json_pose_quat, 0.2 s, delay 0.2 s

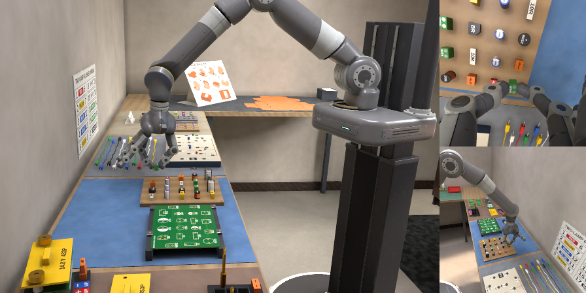R 646 -242 72, 6 -1 -100, 98 -20 6, 9, tips 0 -17 176, 30 114 166, 0 15 178, -30 114 166. Base. Camera 1043 994 518, -43 -85 -29, -90 44 3
{"arm": {"position": [0.646, -0.242, 0.072], "rotation": [0.023, 0.775, 0.632, 0.017], "gripper": 0.009, "thumb": [0.000, -0.017, 0.176], "index": [0.030, 0.114, 0.166], "middle": [0.000, 0.015, 0.178], "ring": [-0.030, 0.114, 0.166]}, "base": [0.000, 0.000, 0.000]}

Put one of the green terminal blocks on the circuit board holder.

{"arm": {"position": [0.634, -0.136, 0.074], "rotation": [0.011, 0.556, 0.831, 0.020], "gripper": 0.000, "thumb": [0.000, -0.013, 0.174], "middle": [0.000, 0.008, 0.175]}}
